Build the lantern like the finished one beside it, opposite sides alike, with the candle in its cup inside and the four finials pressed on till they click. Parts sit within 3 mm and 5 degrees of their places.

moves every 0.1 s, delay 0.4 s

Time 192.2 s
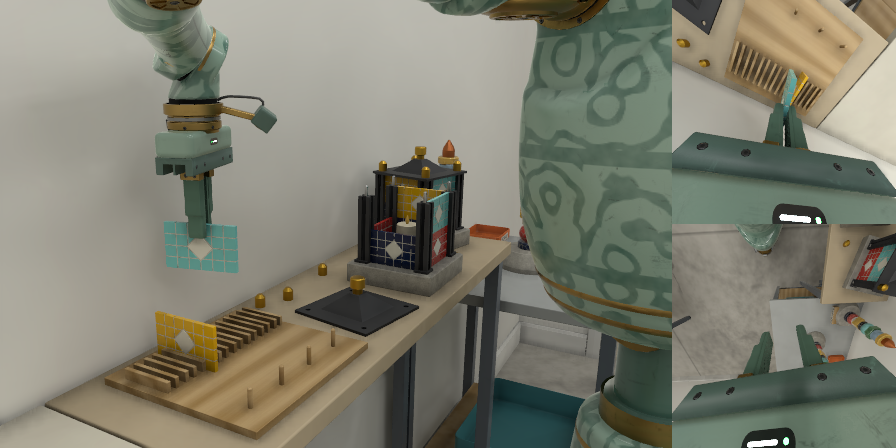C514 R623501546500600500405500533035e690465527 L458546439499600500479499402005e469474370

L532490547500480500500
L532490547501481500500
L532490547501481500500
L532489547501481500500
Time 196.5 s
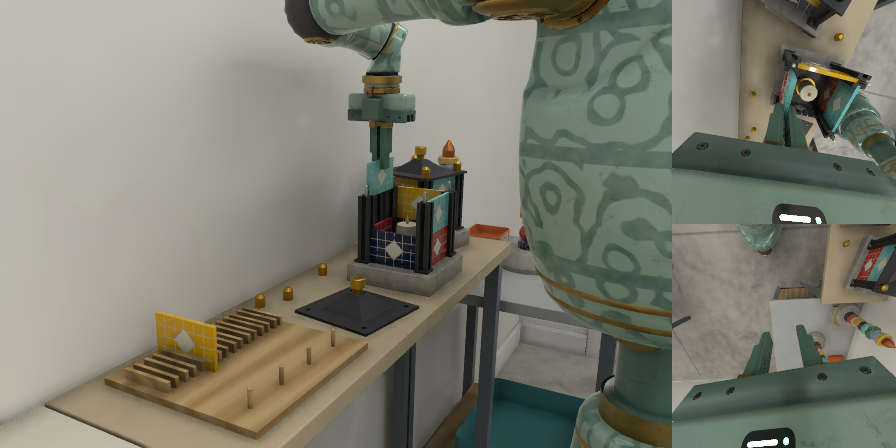C514 R623501546500600500405500533035e690465527 L518540529500600500587500451005e494478461

L500520499
L501527499
L500526499
L500520499
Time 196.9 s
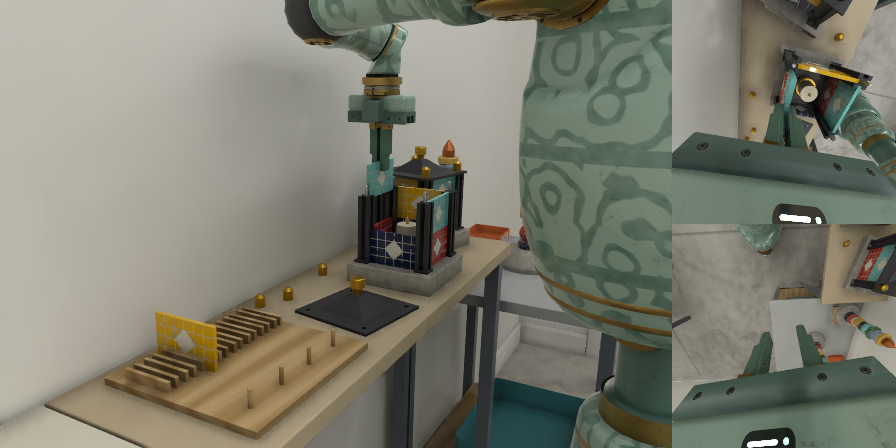C514 R623501546500600500405500533035e690465527 L518541529500600500587500451005e494478461

L500514499
L500506499
L500502499500500500500
hold
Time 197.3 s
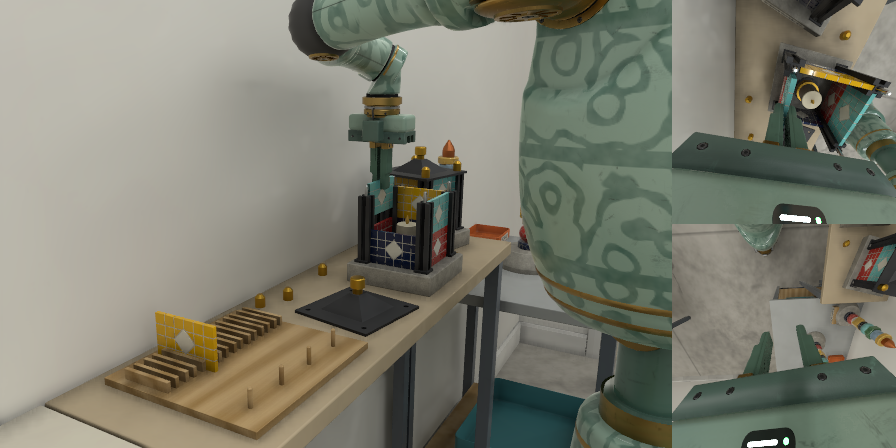C514 R623501546500600500405500533035e690465527 L518550529500600500587500451005e495484461

hold
L500500500500500500513
hold
hold
hold
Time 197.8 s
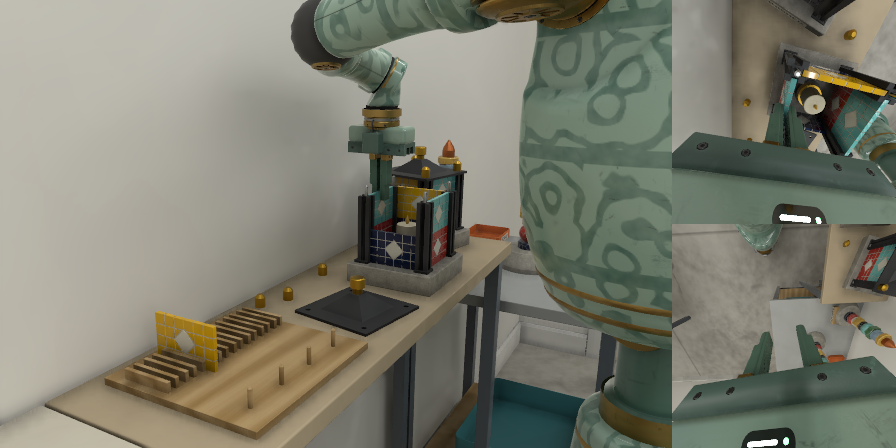C514 R623501546500600500405500533035e690465527 L518554529500600500587500451005e496486461

L500495499
L500487499
L498477497500501500500
L494468492500504500500
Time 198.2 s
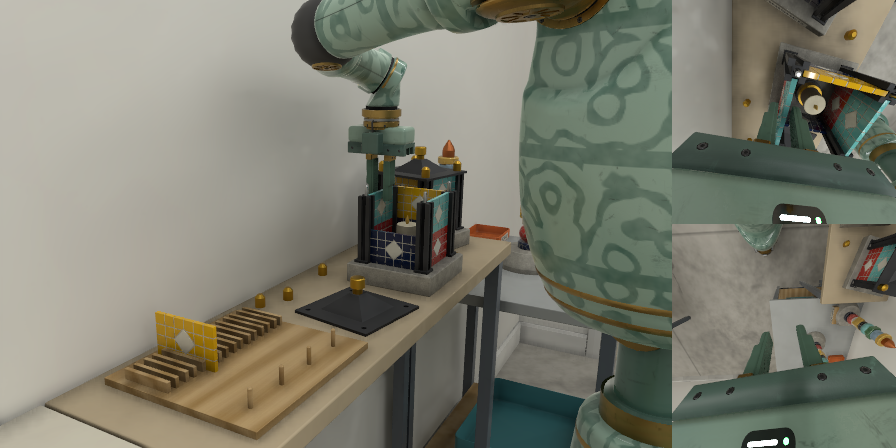C514 R623501546500600500405500533035e690465527 L518554529500600500587500451018e496486461

L487471482500508500500
L479486469500514500500
L473500460499518500500
L471508457499519499500
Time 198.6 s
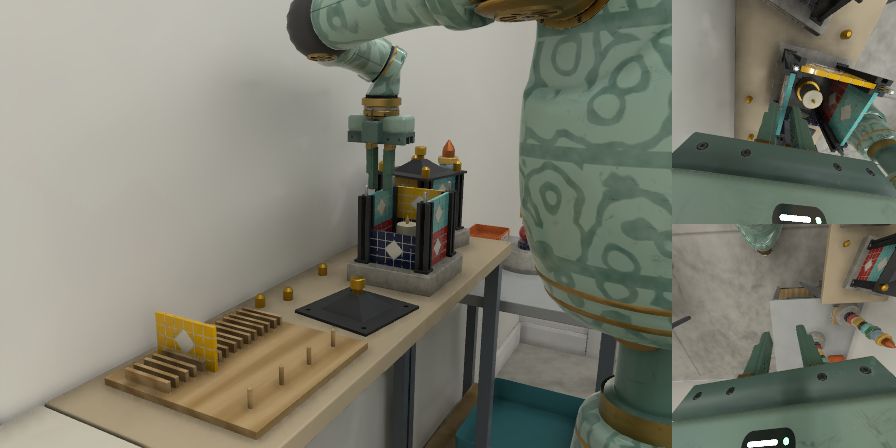C514 R623501546500600500405500533035e690465527 L518548528500600501586500450018e495483460

L471510457499519499500
L471511457500520500500
L471511457500520500500
L471511457499519500500
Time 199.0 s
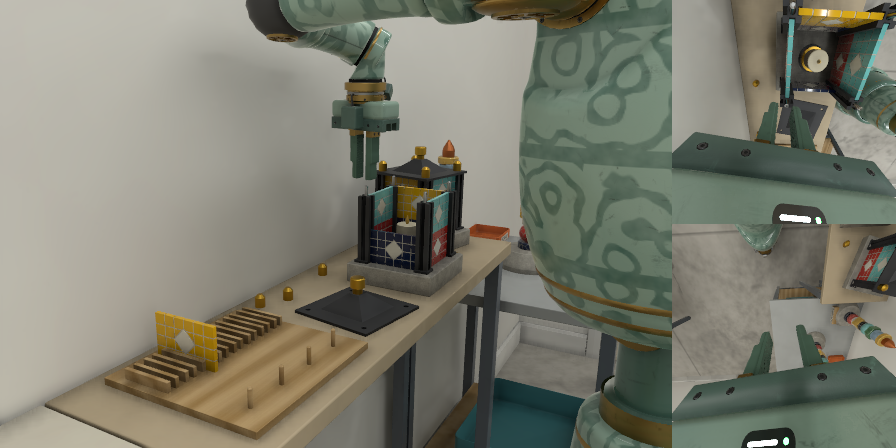C514 R623501546500600500405500533035e690465527 L509543515500600501574501433018e483477451

L471511457499519500500
L471511457500519500500
L472511457500519500500
L472511458499519500500
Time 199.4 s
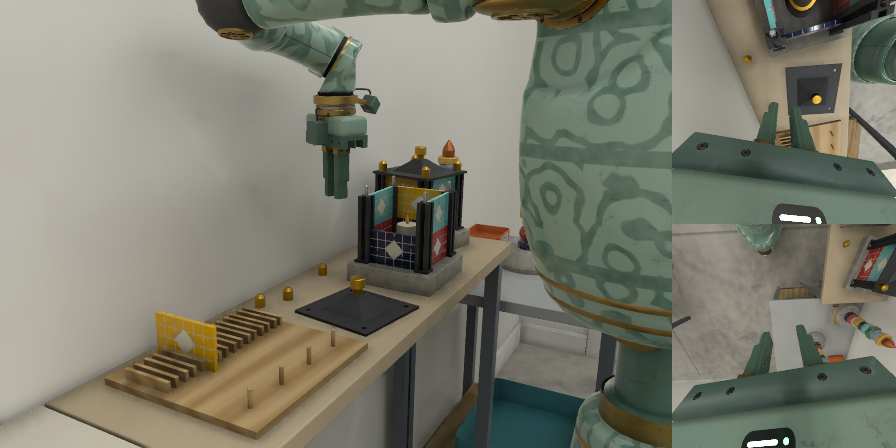C514 R623501546500600500405499533035e690465527 L497548497500600501552501415018e472477433

L471510458499520500500
L471510458500519500500
L471511458500519500500
L472511458500519500500
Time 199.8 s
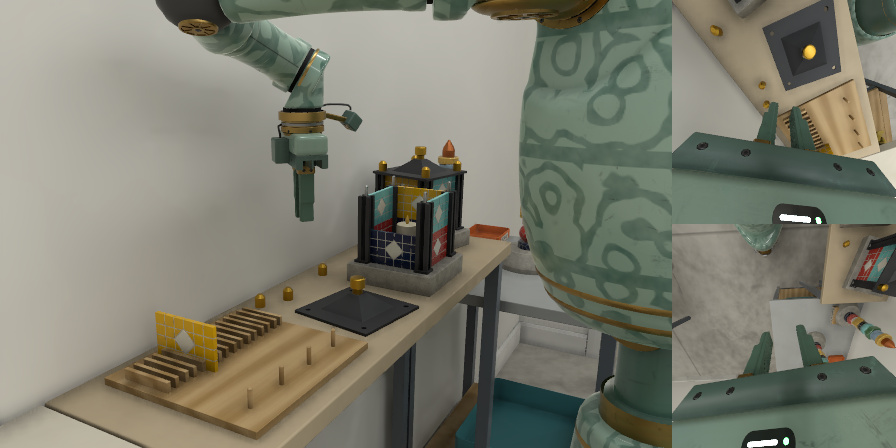C514 R623501546500600500405499533035e690465527 L485553480500600501526501404018e465477415

L472511457500520500500
L471511457500520500500
L471511458499519500500
L471510458500519501500
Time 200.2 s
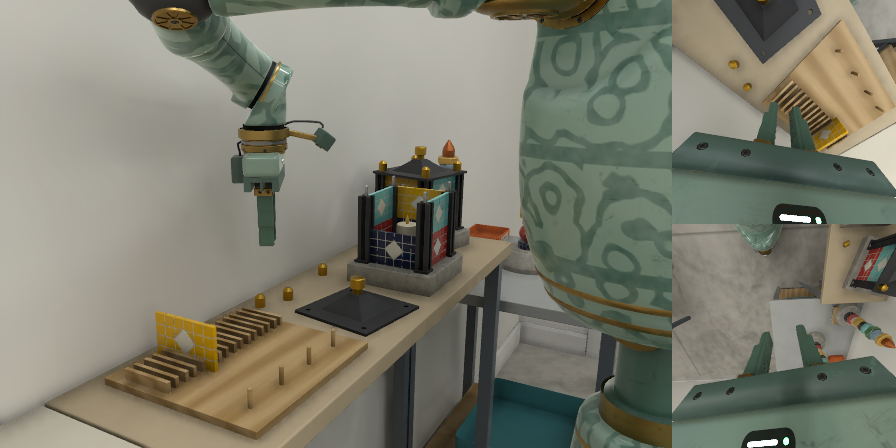C514 R623501546500600500405499533035e690465527 L473557462500600501499501400018e464476397

L473511460500518501500
L476511465500517500500
L482511474499513500500
L490511486
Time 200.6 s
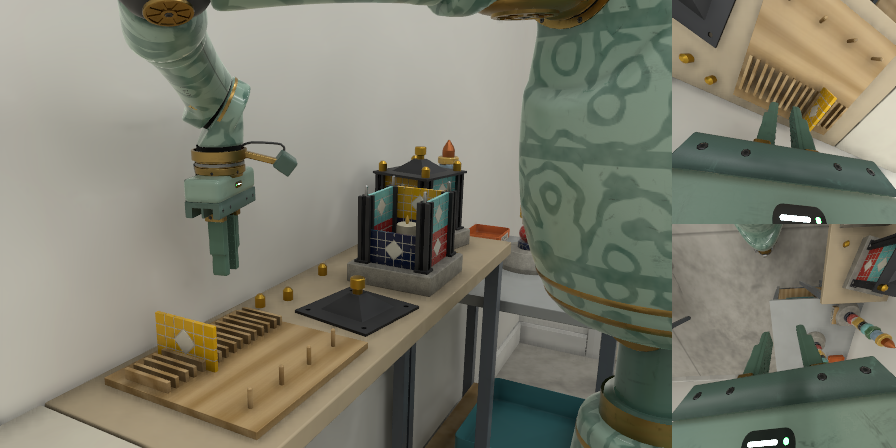C514 R623501546500600500405499533035e690465527 L461562444501600500471501404018e466476381

L496509495500502501500
hold
hold
hold
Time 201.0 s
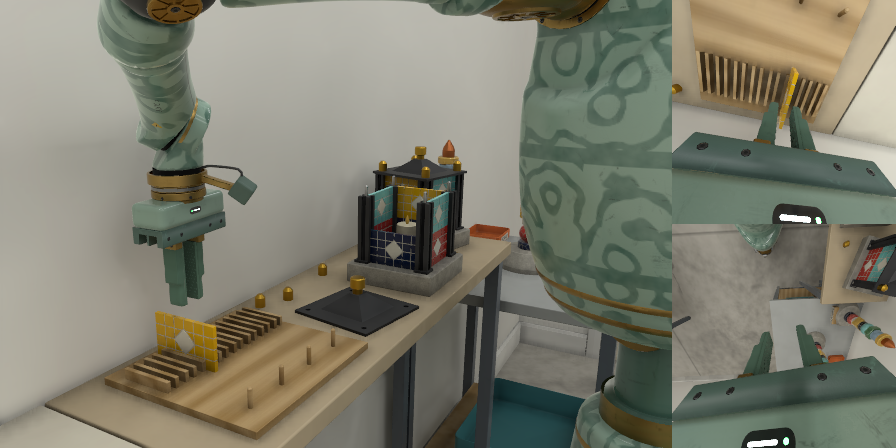C514 R623501546500600500405500533035e690465527 L452567431501600500451500413018e469477371

hold
hold
hold
hold
L501507500
